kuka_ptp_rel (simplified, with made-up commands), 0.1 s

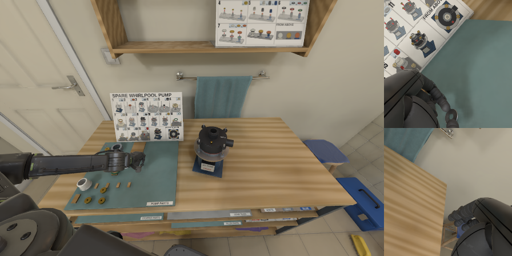R joints 26 108 -4 119 98 -68 29, 418 -383 383, 0 0 -100, 100 0 0, 81, tips 13 -10 103, 18 89 104, 3 90 105, -11 90 102, -24 88 86. L joints 74 88 -115 122 20 -41 81, 396 383 30, 0 1 -100, -99 -16 0, 6, tips 15 -25 91, 15 -51 92, 6 -37 54, -8 -35 48, -18 -34 44. Torso joints 715. Base. Head 18 42. Camera 131 26 613, 71 23 -67, 31 -95 0

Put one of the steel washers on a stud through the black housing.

R: PTP_REL {A1 -0.18, A2 0.01, A3 0.14, A4 -0.03, A5 -0.01, A6 0.03, A7 0.02}
L: PTP_REL {A1 1.48, A2 -1.52, A3 1.76, A4 0.81, A5 3.77, A6 -1.69, A7 -3.10}
L: GRIP(0.0)
